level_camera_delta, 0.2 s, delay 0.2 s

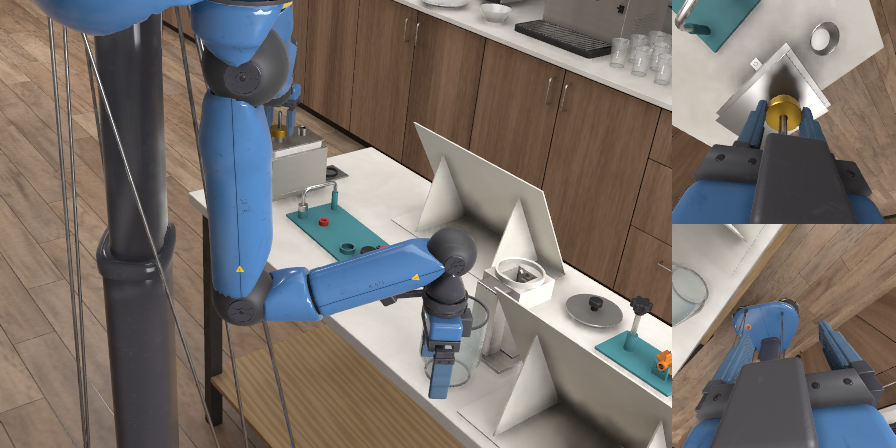R 215 874 1087, 0 100 0, 2 0 -100, 94. L -91 892 2067, 0 100 0, -97 0 26, 48. Base. Camera 1067, 3 49 87, 100 -6 0

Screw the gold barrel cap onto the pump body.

R500500500 L500505500500500500490 B500500500
